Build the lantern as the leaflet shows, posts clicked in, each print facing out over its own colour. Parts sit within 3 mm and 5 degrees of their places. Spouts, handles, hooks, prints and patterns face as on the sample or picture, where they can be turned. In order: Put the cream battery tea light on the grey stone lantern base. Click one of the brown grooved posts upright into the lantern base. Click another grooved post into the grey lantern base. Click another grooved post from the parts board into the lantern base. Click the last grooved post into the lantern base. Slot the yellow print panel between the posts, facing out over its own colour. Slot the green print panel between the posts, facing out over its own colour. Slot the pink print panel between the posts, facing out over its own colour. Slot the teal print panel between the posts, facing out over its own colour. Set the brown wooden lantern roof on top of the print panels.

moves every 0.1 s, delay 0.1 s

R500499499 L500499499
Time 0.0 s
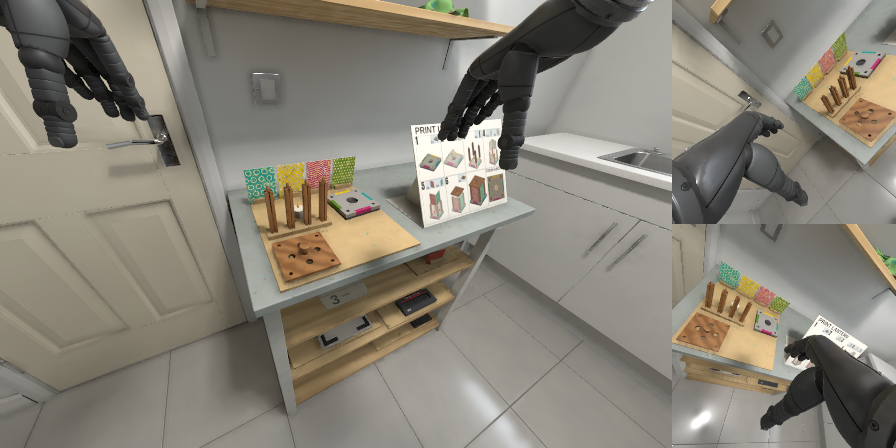C536 R543520326500600500483500598096t515488623i521606624m504606625r487607622l472604602e607515274 L437516316500600500517500402096t515512623i521394624m504394625r487393622l472396602e391508246 E490521

R499499499
R497500498500499502500
R493502497499499504500
R489504495497498507500
R484505494496497511500e503504500
R480505491495496515500e506507499
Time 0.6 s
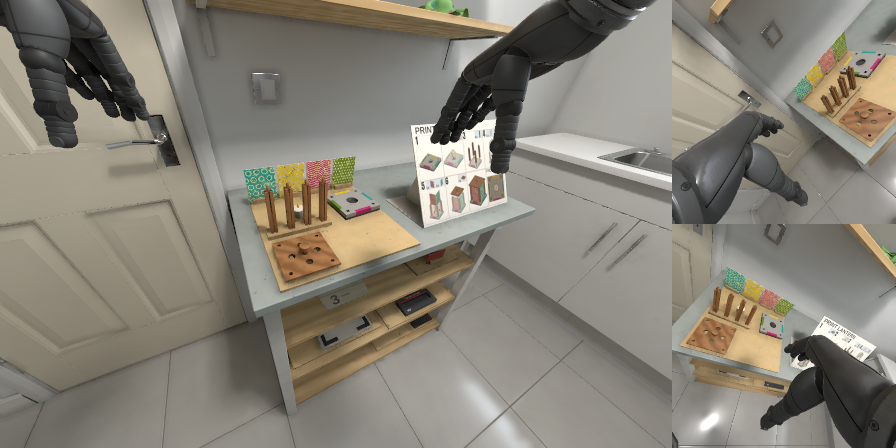C536 R541521326495600498481501598096t515488623i521606624m504606625r487607622l472604602e608516275 L438516316500600500517500402096t515512623i521394624m504394625r487393622l472396602e391508247 E490521

R476505488493496518500e507508499
R471505485491496521500e507510500
R468503482488496524500e508511499
R467500479485497527500e509513499
R466495475482497530500e510515499
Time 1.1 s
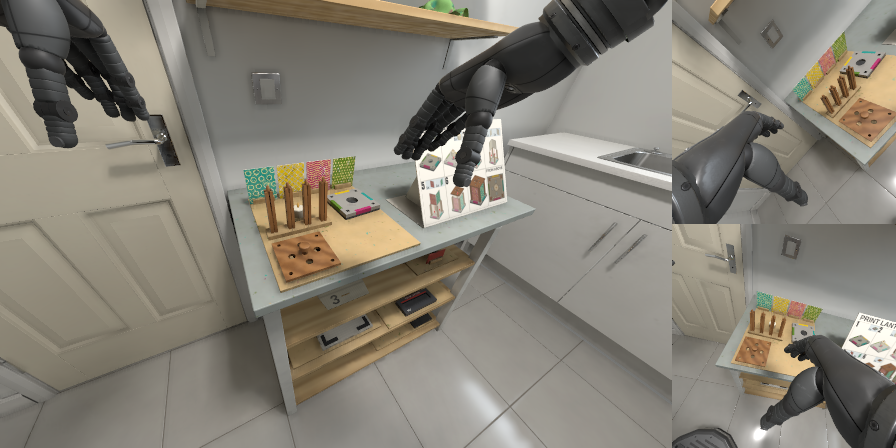C536 R526523318462591482473508596096t515488623i521606624m504606625r487607622l472604602e611520274 L437516316500600500517500402096t515512623i521394624m504394625r487393622l472396602e391507246 E490521

R467489472478498533500e511516498
R469482471474500536500e511516497
R474475473470501537500e513519496
R480468476466503539500e513520495
R487462482461504540500e513519493
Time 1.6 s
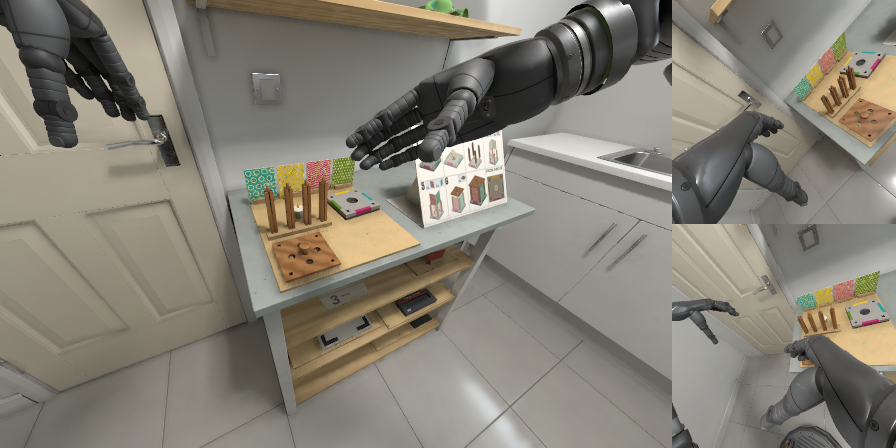C536 R509515305422542453462527588096t515488623i521606624m504606625r487607622l472604602e616527273 L438516316500600500517500402096t515512623i521394624m504394625r487393622l472396602e391508247 E490521

R496458490456505540500e513521493
R505457501452506540500e513520491
R515460512449507539500e513519489
R524466524445508539500
R531475535442508539500
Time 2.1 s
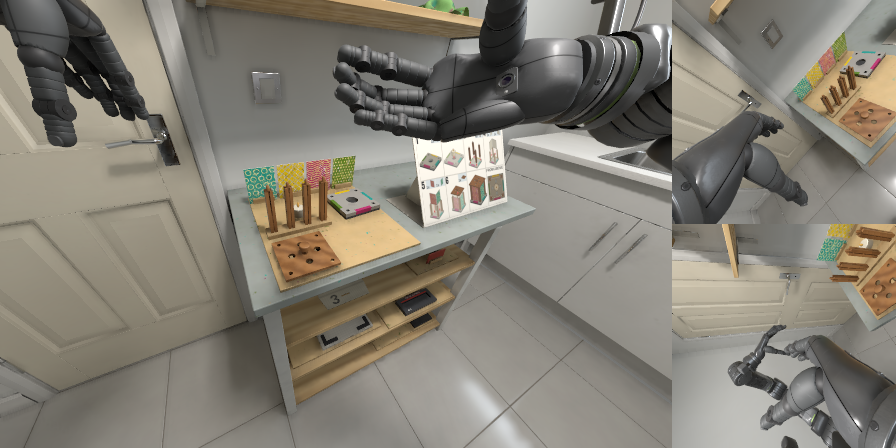C536 R510491305420451466441554560096t515488623i521606624m504606625r487607622l472604602e622536269 L438516316500600500517500402096t515512623i521394624m504394625r487393622l472396602e391508246 E490521

R537485543439507539500
R539495547439506538500
R539504545440505536500
R537513541440504536500
R533522536442503535500e505506494
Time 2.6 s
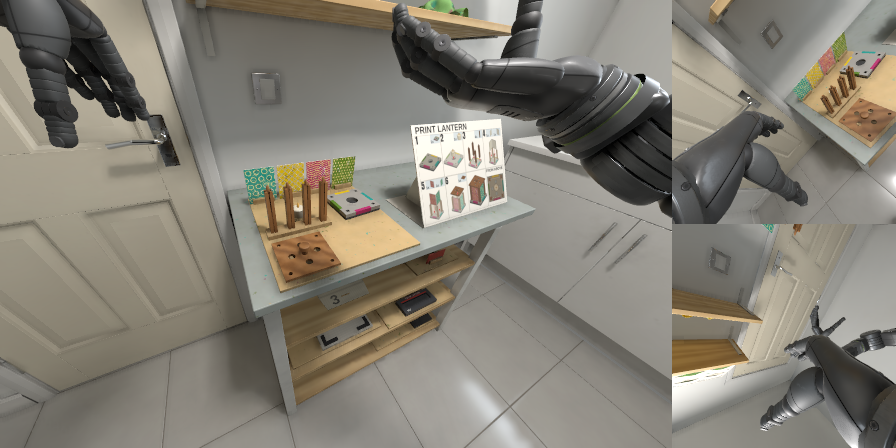C536 R530487329468419549411543513096t515488623i521606624m504606625r487607622l472604602e627544263 L437516317500600500517500402096t515512623i521394624m504394625r487393622l472396602e391508246 E490521

R527533529443503534500
R523543522443503532500
R519550511444503530500
R514555501446504528500
R509556492448505525500
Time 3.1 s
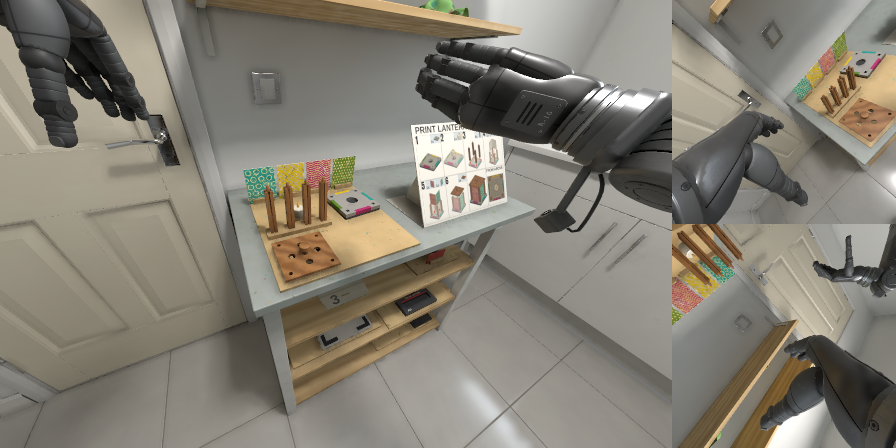C536 R543506343500479598400497499096t515488623i521606624m504606625r487607622l472604602e629546260 L437516316500600500517500402096t515512623i521394624m504394625r487393622l472396602e391508246 E490521

R505556483449506522500
R502554475452506519500
R501550468454507516500
R501545463457507512500
R500539460460506510500
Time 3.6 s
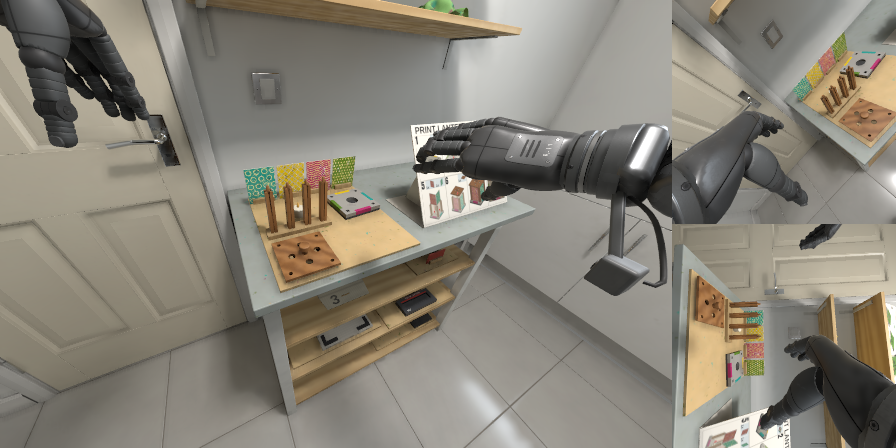C536 R546536334502559581408469525096t515488623i521606624m504606625r487607622l472604602e630547258 L438516316500600500517500402096t515512623i521394624m504394625r487393622l472396602e391508247 E490521

R500534458463506507500
R501528459466506505500
R502523460470505503500
R502518463474504502500
R502514467478504500500
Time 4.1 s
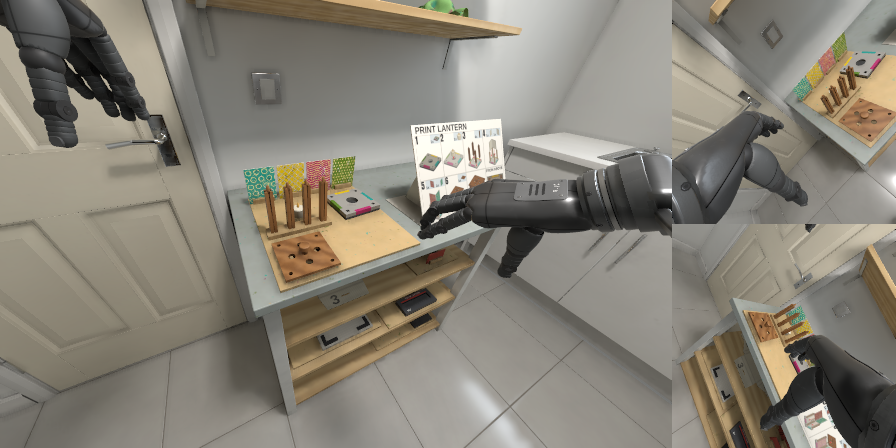C536 R547555311499596529416483551096t515488623i521606624m504606625r487607622l472604602e631548256 L437516317500600500517500402096t515512623i521394624m504394625r487393622l472396602e391508247 E490521

R503510472481503500500
R503507477485503499500
R502505481488502499500
R501502487492501499500
R500500492
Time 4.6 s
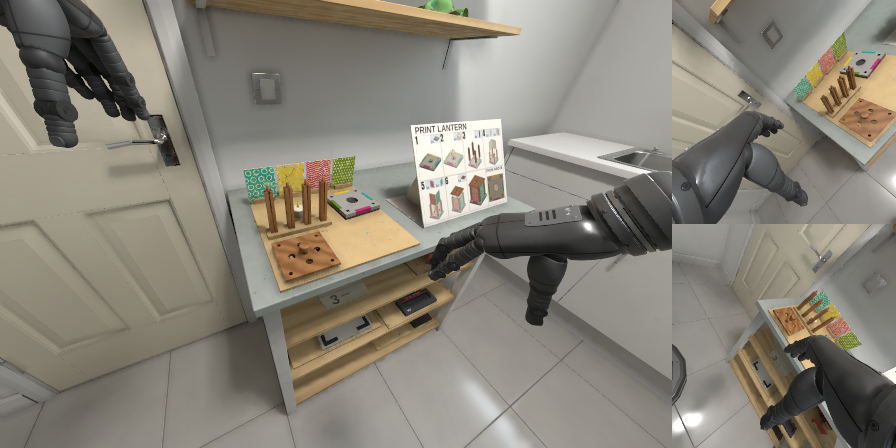C536 R548560299500600504418498557096t515488623i521606624m504606625r487607622l472604602e631549255 L437516317500600500517500402096t515512623i521394624m504394625r487393622l472396602e391508247 E490521

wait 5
R499498499
hold
hold
hold
hold
Li499500500m500513500r500505501
Li497500500m500539491r500528499l501515506
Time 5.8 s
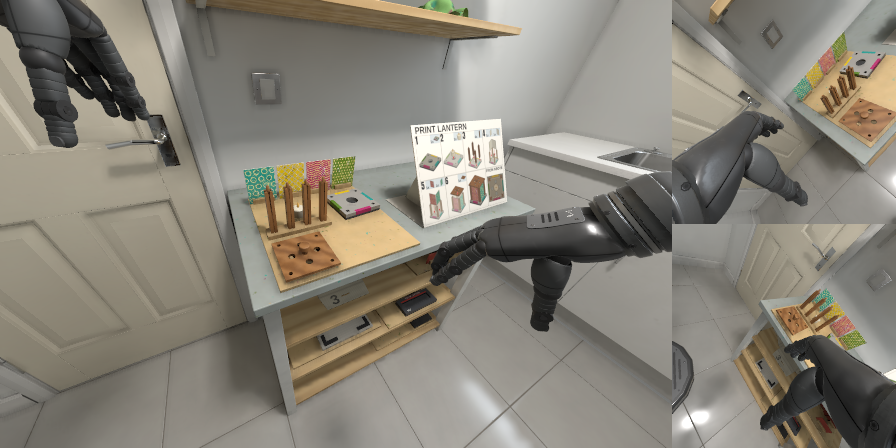C536 R548560297500600500418500557096t515488623i521606624m504606625r487607622l472604602e631549255 L437516317500600500517500402096t515512623i521394624m504394625r487393622l472396602e391508247 E490521

Li495500500m501556468r501560478l505546502
Li495500500m502544454r502557452l507562477
Lm502521461r504531448l506545453
Lm501505481r502506468l503516461
Lm500501494r500500489l500500480
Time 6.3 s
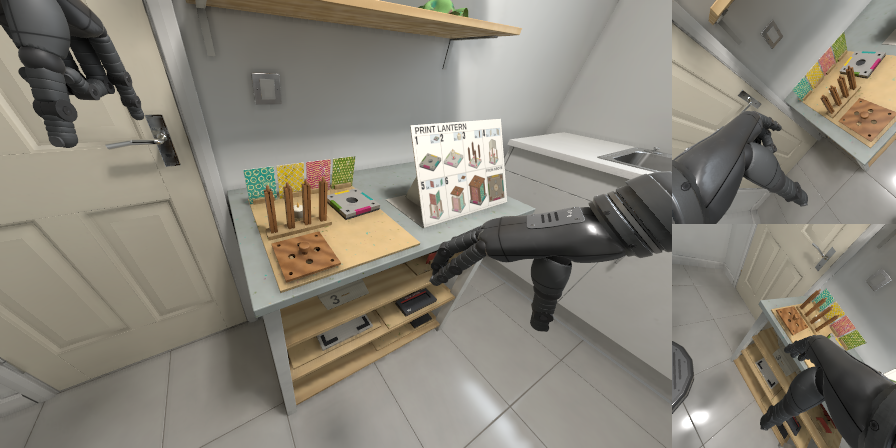C536 R548560297500600500418500557096t515488623i521606624m504606625r487607622l472604602e631549255 L437516317500600500517500402072t515512623i515395624m506456577r490460571l479463571e391508247 E490521

Ll501500496
Lm500500499l501500498
Ll501500498
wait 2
B503496501
B509490503
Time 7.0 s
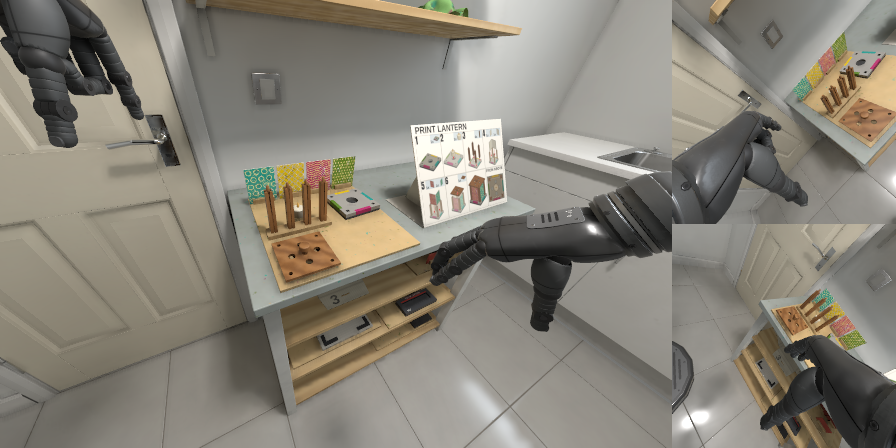C536 R548560297500600500418500557096t515488623i521606624m504606625r487607622l472604602e631549255 L437516317500600500517500402072t515512623i515395624m506456574r490460566l479461560e391508247 E490521

B516482505
B523475507
B529469509
B534463511
B538459512
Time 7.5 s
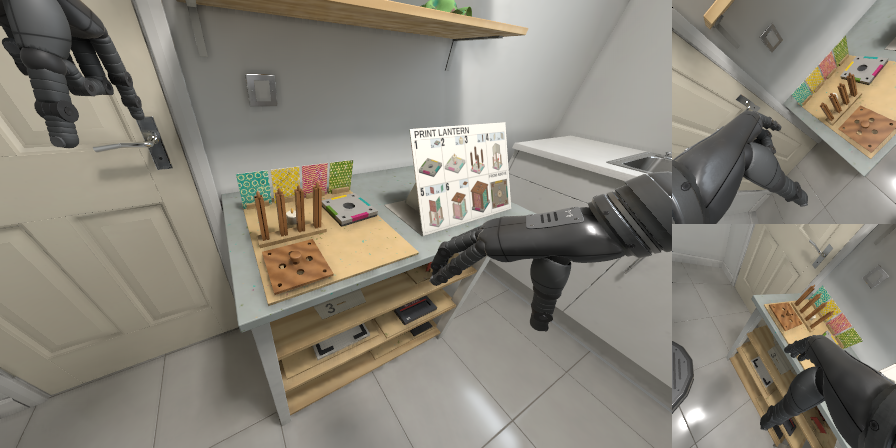C536 R549560297500600500418500557096t515488623i521606624m504606625r487607622l472604602e631549256 L437516317500600500517500402072t515512623i515395624m506456574r490460566l479461560e392508247 E490521

B542455513
B546451515
B547449515
B548448515
R500499499 B547449515
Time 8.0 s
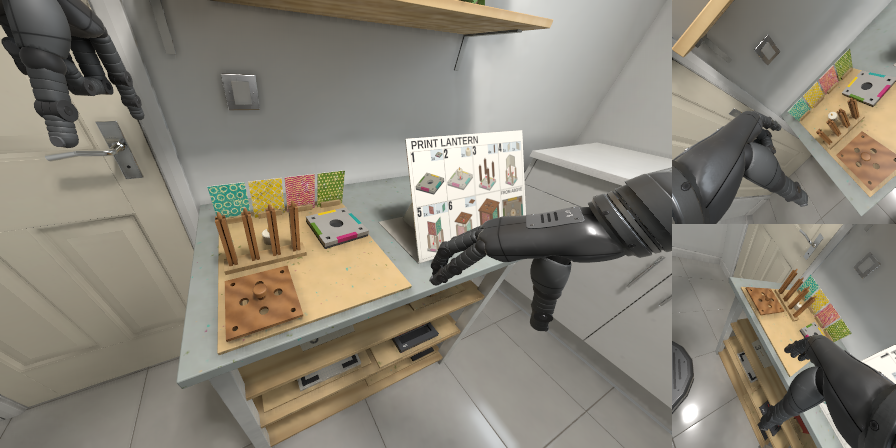C536 R548560297500600500418500557096t515488623i521606624m504606625r487607622l472604602e631549256 L437516317500600500517500402072t515512623i515395624m506456574r490460566l479461560e391508247 E490521

B547449515
B545451515
B542455513
B538459512
B533464510
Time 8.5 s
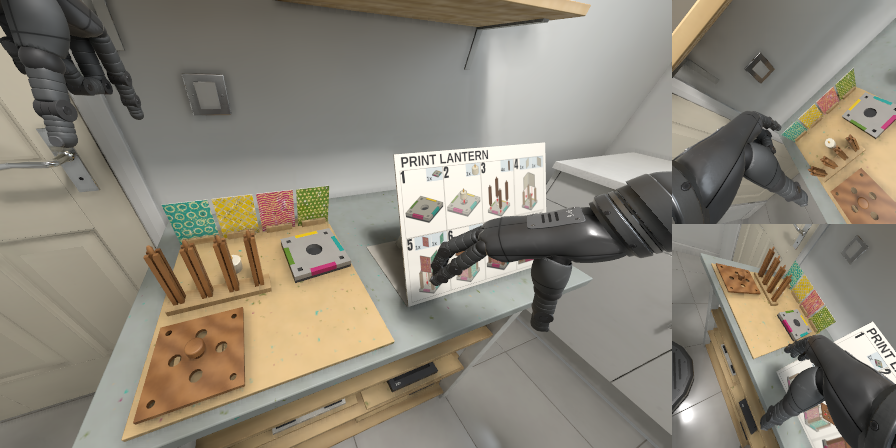C536 R548560297500600500418500558096t515488623i521606624m504606625r487607622l472604602e630548255 L437516316500600500517500402072t515512623i515395624m506456574r490460566l479461560e391508246 E490521

B529468510
B523475507
B517482505
B510489503
hold
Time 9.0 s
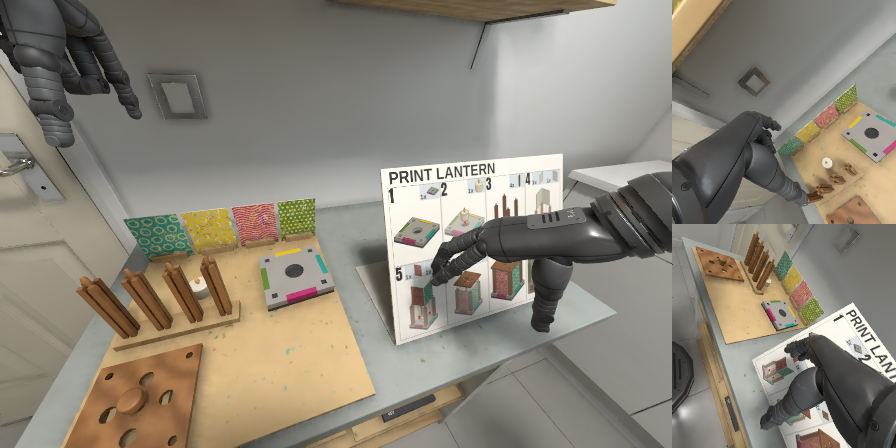C536 R548560296500600500418500557096t515488623i521606624m504606625r487607622l472604602e630548255 L437516316500600500517500402072t515512623i515395624m506456574r490460566l479461560e390507246 E490521

hold
hold
hold
hold
R500499500 L500499500
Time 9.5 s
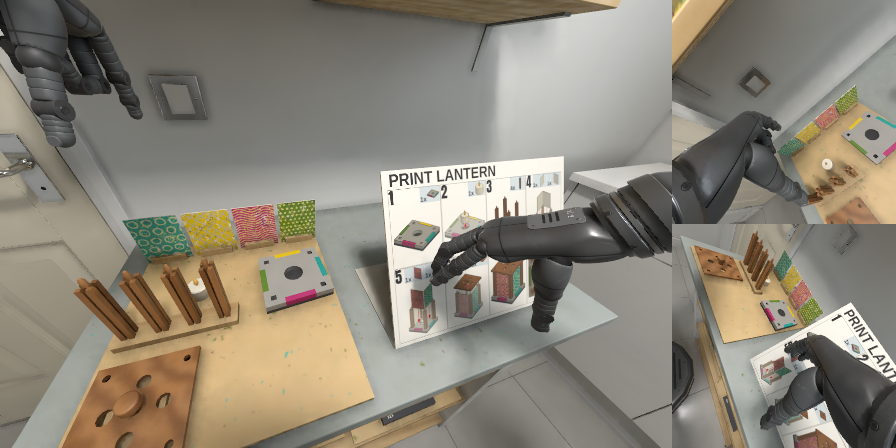C536 R548560297500600500418500557096t515488623i521606624m504606625r487607622l472604602e631549256 L437516316500600500517500402072t515512623i515395624m506456574r490460566l479461560e391508247 E490521

hold
hold
hold
hold
hold
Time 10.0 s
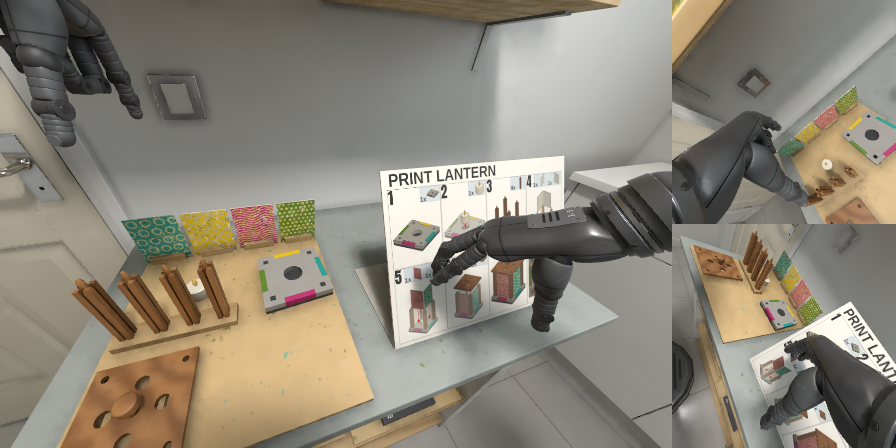C536 R548560297500600500418500557096t515488623i521606624m504606625r487607622l472604602e631548256 L437515316500600500517500402072t515512623i515395624m506456574r490460566l479461560e391507247 E490521

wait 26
L499505499500503500500t500498501i500506502
L499512500500505500500t500493502i500513502
L498521502500509500500t500488501i500516501
L497527503500512500500t500487501i500511500
L497534503500515500500i500510500
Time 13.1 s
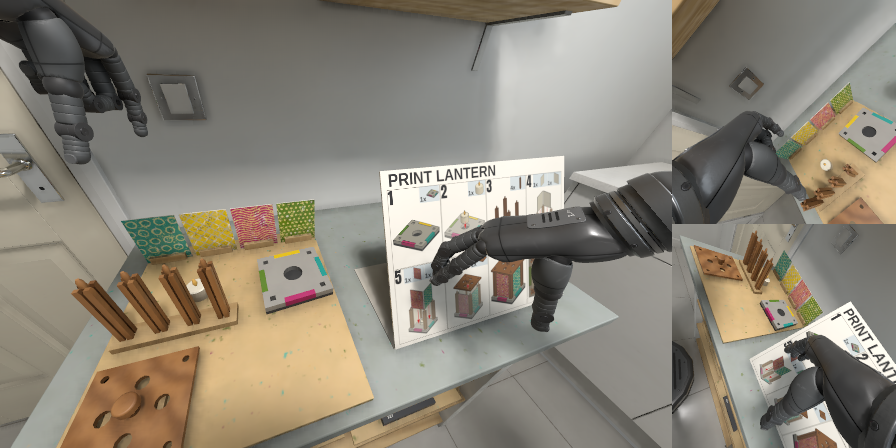C536 R548560297500600500418500557096t515488623i521606624m504606625r487607622l472604602e631548256 L437520317500600500511500401059t515506625i515408626m506456574r490460566l479461560e389510247 E490521

L497537503500517500500i500510500
L497538503500518499500t500496499i500504500e481526496
L497538504500518499500t500492499i500504500
L497538504500517500500t500491500
L497540504500517500500t500496500i500501500
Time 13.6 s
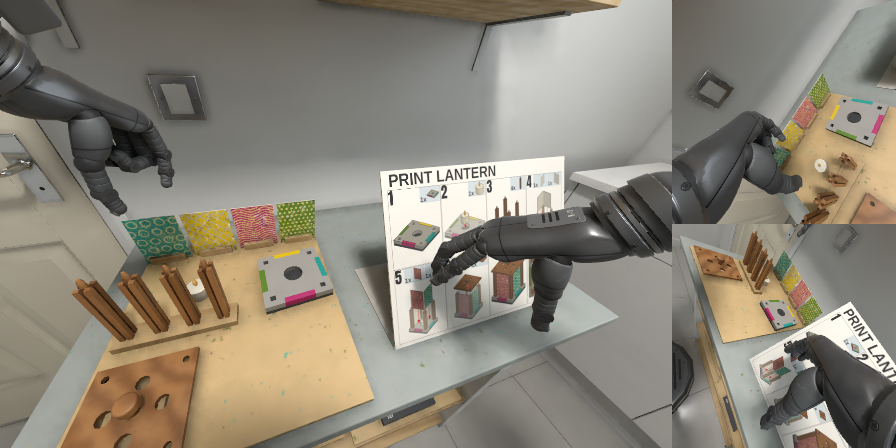C536 R548560297500600500418500557096t515488623i521606624m504606625r487607622l472604602e631548256 L436540319500600500481500402038t515491625i515420626m506456574r490460566l479461560e380523246 E490521

L497539504501518500500t500491499i501512498m500500499r500500499l500499499
L497539504501518499500t500500499i500501500m501500500r500499500
L498539503500517500500t500498500i500501500m500500501r500499500e491523498
L497540503500517500500i500495500m500500501r500500501e493520498
L498540503500517500500i500497500e495519500
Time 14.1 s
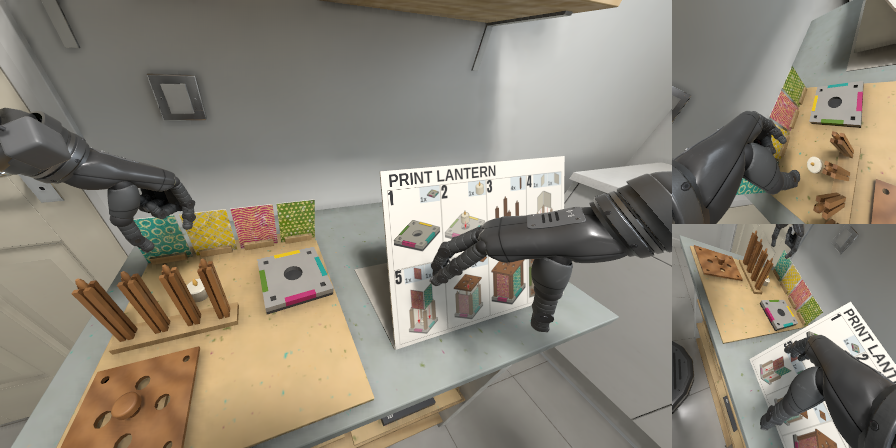C536 R548560297500600500418500557096t515488623i521606624m504606625r487607622l472604602e631548256 L435559322500600500453500412030t515486624i515424625m506457574r490459566l479460559e374535245 E490521

R500499499 L497539504500516500500l500501501
L498538503500514500500
L498535503500512500500
L499529501
L500520500500503499500
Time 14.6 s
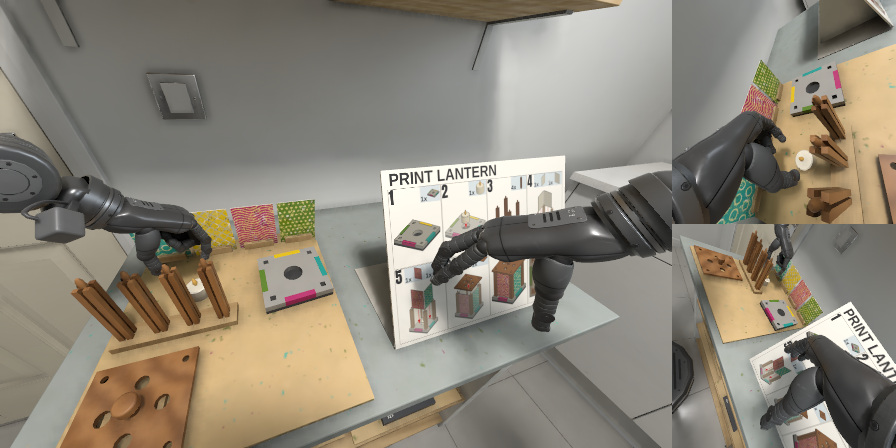C536 R548560297500600500418500557096t515488623i521606624m504606625r487607622l472604602e631548255 L434578324499600500433499426031t515485625i515422625m506457575r490460566l479461560e372545245 E490521

L500510499
L500503499
hold
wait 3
L499498498
hold
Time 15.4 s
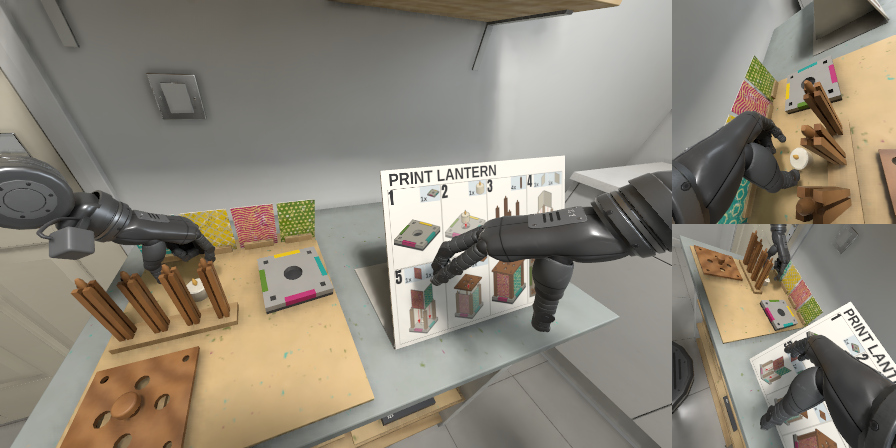C536 R548560297500600500418500557096t515488623i521606624m504606625r487607622l472604602e631548255 L434582324500600500432500427031t515485625i515422625m506457575r490460566l479461560e372548245 E490521

hold
L500498499
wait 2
L500504498
L500510497
L500516497
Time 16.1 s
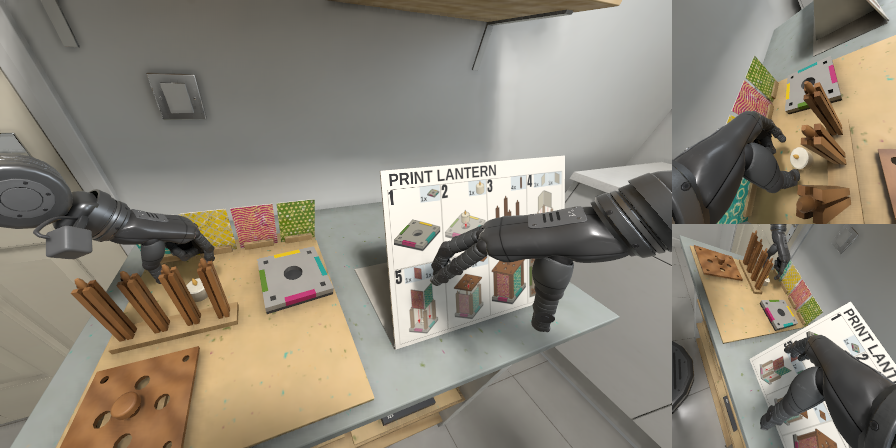C536 R548560297500600500418500557096t515488623i521606624m504606625r487607622l472604602e631548255 L434582324500600500432500427031t515485625i515422625m506457575r490460566l479461560e372548245 E490521

L500517499501500501500t500497500i500503500e498503497
L500516499t500494500i500505500
L500512499i500505500
L500507499t500495500i500505500
Lt500495500i500505500
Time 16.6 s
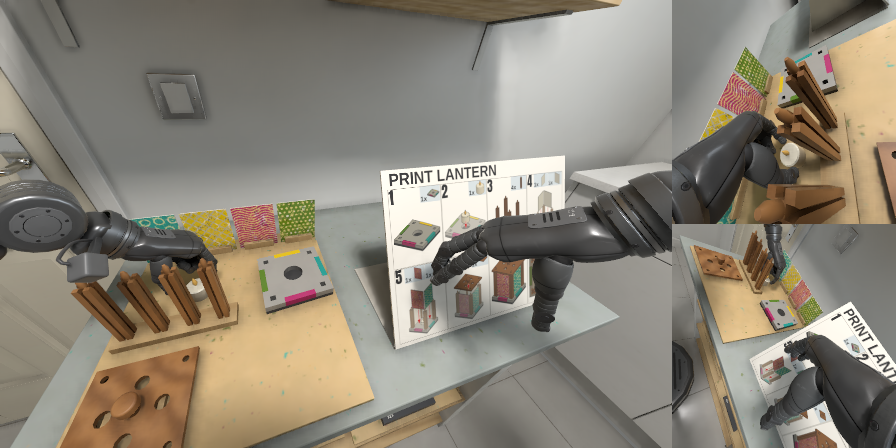C536 R548560297500600500418500557096t515488623i521606624m504606625r487607622l472604602e631548255 L434590323499600500432500427024t515480625i515426625m506457575r490460566l479461560e371550244 E490521

Li500505500
Li500503499r500500499
Lt501492498i501508498m500500498r500500498l500499498
Lt501487497i501513497m500500497r500500497l501500497
Lt501486496i502513497m500500497r500500497l501499497
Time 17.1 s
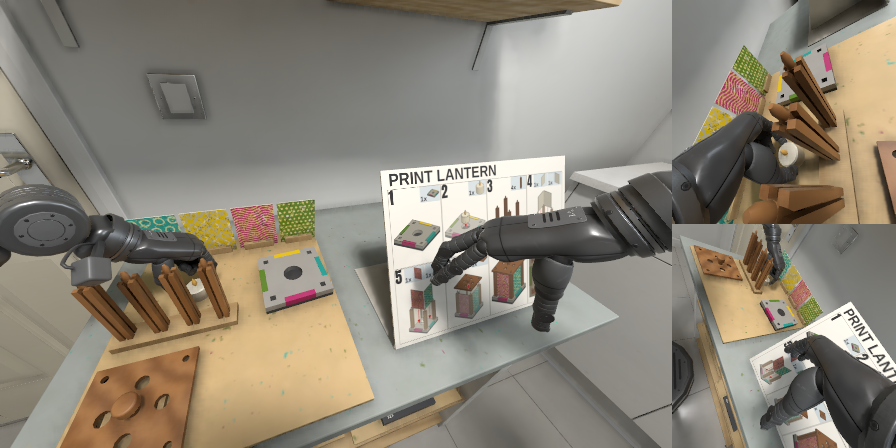C536 R548560297500600500418500557096t515488623i521606624m504606625r487607622l472604602e631548255 L434591323499600500432500427019t515477625i515429625m506456573r490460565l478461559e371550244 E490521

L500498499t501486497i502515497m500500497r500500497l501499497
L500493499m500500497r500500497
L500487499m500500497r500500497l500500498
L500483499t501486497m500500497r500500497l500500498
L500482499
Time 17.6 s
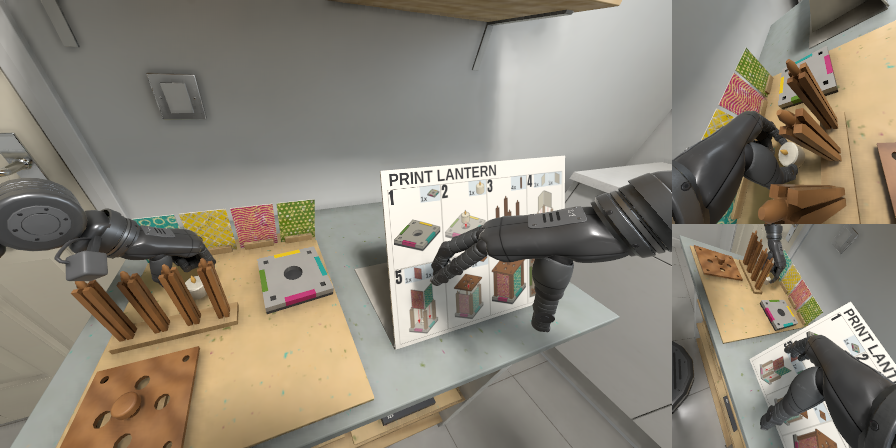C536 R548560297500600500418500557096t515488623i521606624m504606625r487607622l472604602e631548255 L434588323499600500432500427019t515477624i516430625m506456569r490460560l479460555e371549244 E490521

L500487499m500500497r500499497l500499498
hold
Lm500500497l500499498
Lm500499498r500499499
hold
L504499500
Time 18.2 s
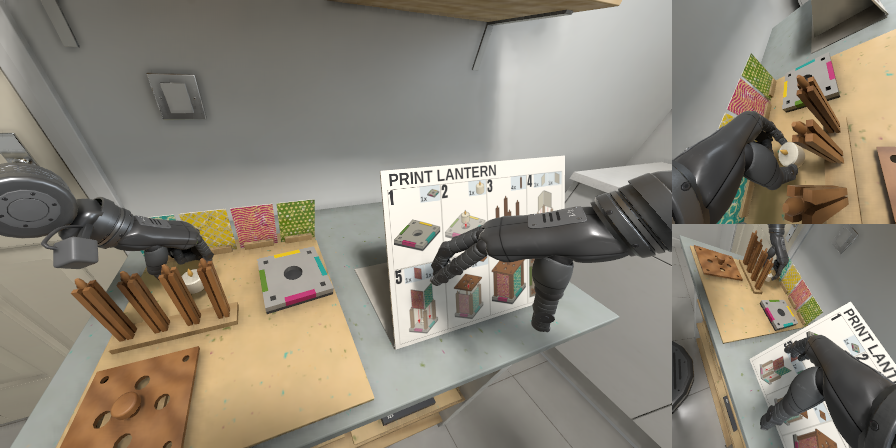C536 R548560297500600500418500557096t515488623i521606624m504606625r487607622l472604602e631548255 L434584323499600500432500427019t515477624i516430625m506456564r490459557l478459552e371548245 E490521

L511498502m500499499r499499499
L522496505
L534494508e515491524
L543492511500500499500e520487529
L549492513
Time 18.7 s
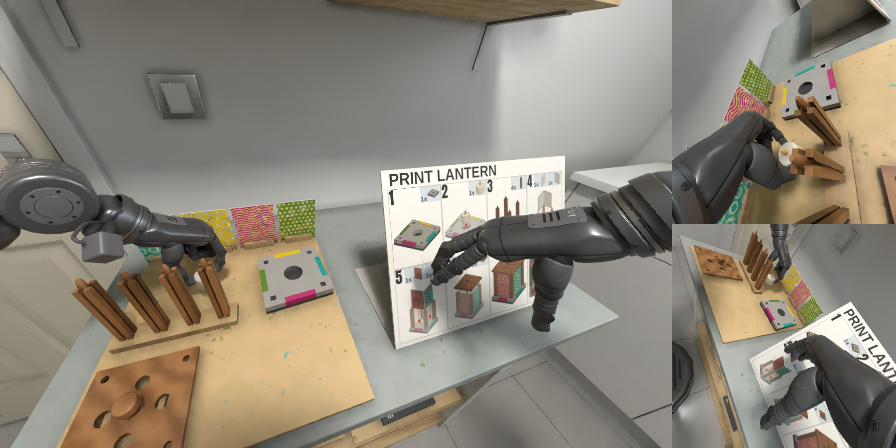C536 R548560297500600500418500557096t515488623i521606624m504606625r487607622l472604602e631548256 L442583325499600500432500427019t515477624i516430625m506455563r490458556l478459551e375546250 E490521

L551492513
L552493513500500500500
L550493513
L547493512e533491529
L538497509e528492522
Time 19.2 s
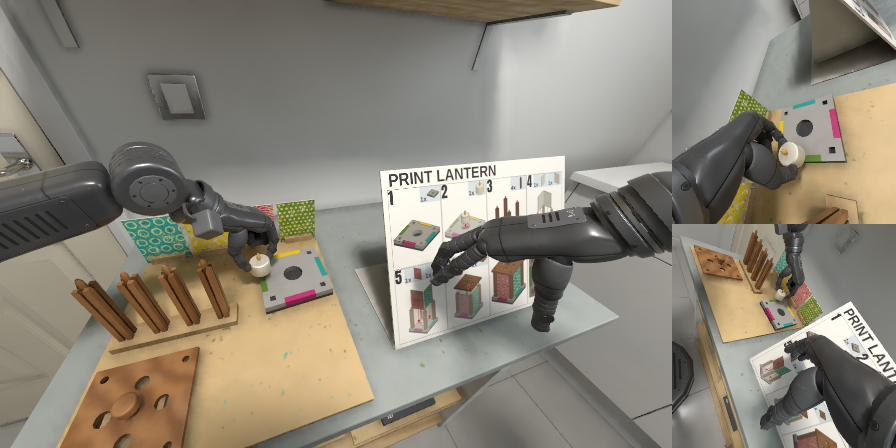C536 R548560297500600500418500557096t515488623i521606624m504606625r487607622l472604602e631548255 L466580332500600499432499427019t515477624i516430625m506455563r490458556l478459551e388541266 E490521

L527502506
L515508503
L506513501
L501512500
hold
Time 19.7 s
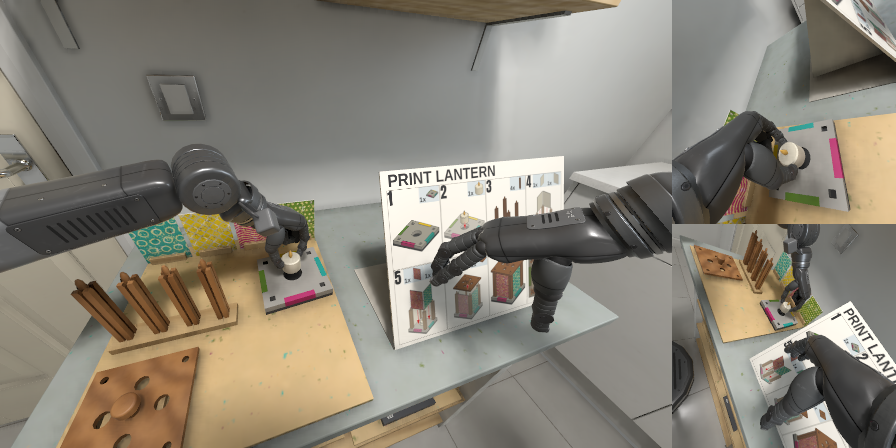C536 R548560297500600500418500557096t515488623i521606624m504606625r487607622l472604602e631548255 L478583335500600500432500427019t515477624i516430625m506455563r490458556l478459551e397540274 E490521

hold
hold
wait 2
L500501498499500499500
L500504498
L499507498
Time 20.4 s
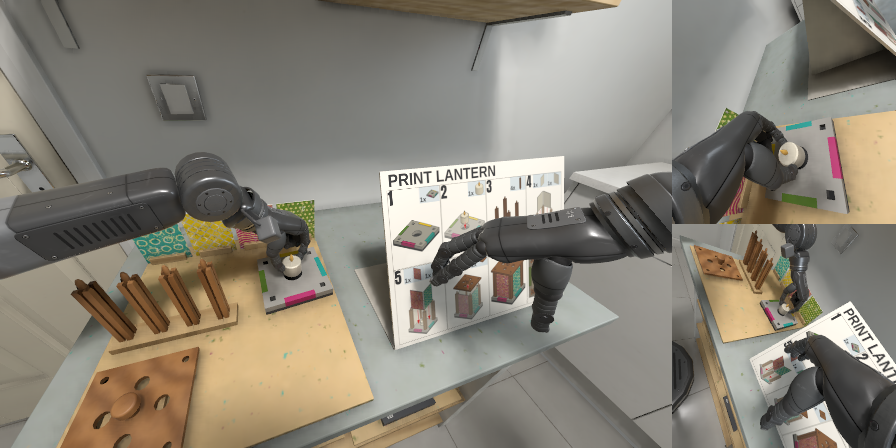C536 R548560297500600500418500557096t515488623i521606624m504606625r487607622l472604602e631548255 L479585335500600499432500427019t515477624i516430625m506455563r490458556l478459551e397542274 E490521

L499508498
L499508499
L499507499
L499504499
hold
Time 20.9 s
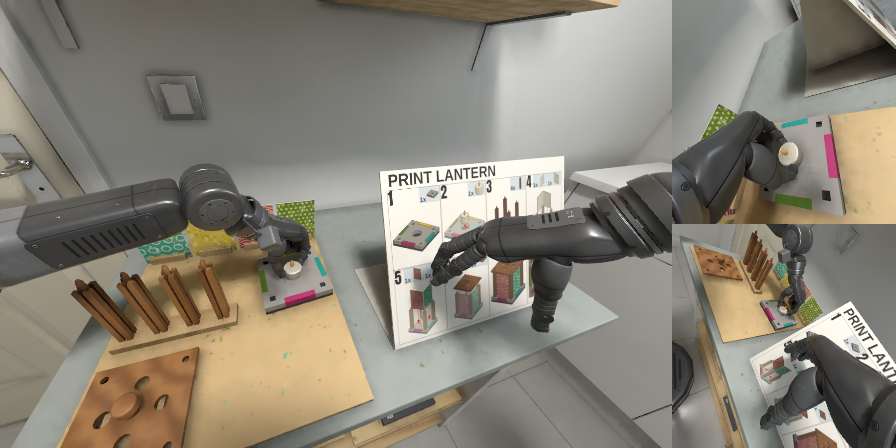C536 R548560297500600500418500557096t515488623i521606624m504606625r487607622l472604602e631548255 L479589335501600499432500427019t515477624i516430625m506455563r490458556l478459551e396544274 E490521

hold
L501499494
L502499488
L504499480e496495496
L506500473499500500500e495494495
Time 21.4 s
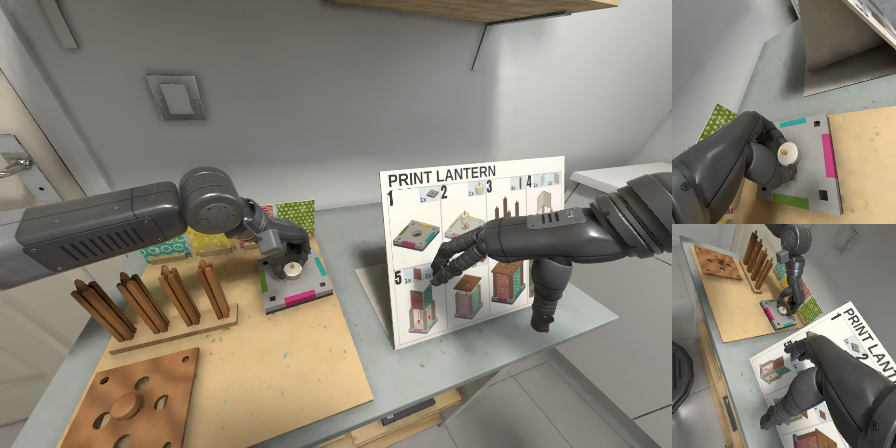C536 R548560297500600500418500557096t515488623i521606624m504606625r487607622l472604602e631548255 L479589334501600499432500426019t514476624i515429626m506455563r490458556l478459551e396544273 E490521

L508500469e495494495
L508500468t505487497r500499500
L508500468
L508500468
L508500470
